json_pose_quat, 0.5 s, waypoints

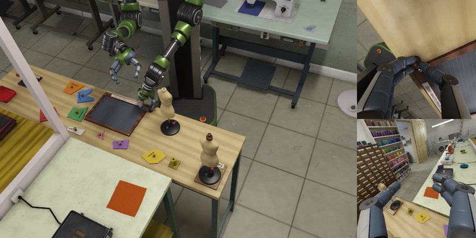R 750 -162 427, 98 15 -14, 13 -98 -14, 66, tips 0 -42 146, 12 41 147, -12 41 147. L 575 -141 29, 0 0 -100, 55 -84 0, 7, tips 0 13 145, 12 -10 146, -12 -11 147. Base. Camera 1709 183 1338, -62 -10 -78, -5 100 -8
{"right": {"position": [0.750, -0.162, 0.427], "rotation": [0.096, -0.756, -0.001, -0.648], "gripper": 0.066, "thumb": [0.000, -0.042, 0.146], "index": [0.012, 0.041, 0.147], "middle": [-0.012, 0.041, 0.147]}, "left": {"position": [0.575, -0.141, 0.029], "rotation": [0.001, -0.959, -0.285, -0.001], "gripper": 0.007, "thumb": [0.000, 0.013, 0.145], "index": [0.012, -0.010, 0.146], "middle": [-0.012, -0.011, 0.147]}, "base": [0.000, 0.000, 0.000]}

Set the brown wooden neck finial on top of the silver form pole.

{"right": {"position": [0.750, -0.161, 0.427], "thumb": [0.000, -0.043, 0.146]}, "left": {"position": [0.575, -0.139, 0.055], "rotation": [0.001, -0.962, -0.272, -0.016], "gripper": 0.000, "thumb": [0.000, 0.008, 0.142], "index": [0.012, -0.006, 0.144], "middle": [-0.012, -0.005, 0.145]}}
